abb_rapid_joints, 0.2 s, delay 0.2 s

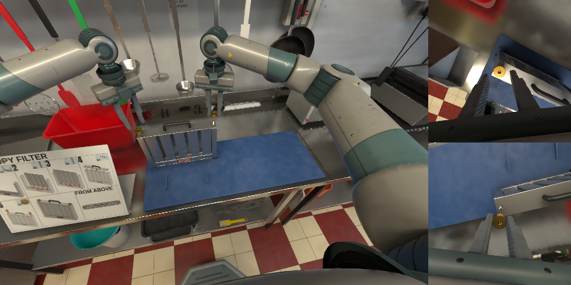R joints 83 26 -75 88 -97 101 -97, 666 -125 268, 1 0 -100, 38 92 0, 27. L joints 89 33 -82 93 89 -97 94, 650 177 284, 0 0 -100, 57 -82 0, 42. Torso joints 873. Base. Head -12 49. Camera 135 -15 710, 64 -13 -76, -20 -98 0
T_ROB_R: MoveAbsJ [83.4,25.9,-75.2,88.0,-97.0,101.3,-97.0], vmax, fine, tool0;
T_ROB_R: g_MoveTo 26.7;
T_ROB_L: MoveAbsJ [89.0,33.4,-81.8,93.2,89.1,-97.4,94.3], vmax, fine, tool0;
T_ROB_L: g_MoveTo 42.2;
Set_torso [873.4];
Set_base [0.0,0.0,0.0];
Set_head [-11.5,48.8];

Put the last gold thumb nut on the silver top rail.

T_ROB_R: MoveAbsJ [82.2,26.4,-75.5,91.5,-97.3,100.9,-94.1], vmax, fine, tool0;
T_ROB_R: g_MoveTo 0.0;
Set_head [-11.4,48.7];
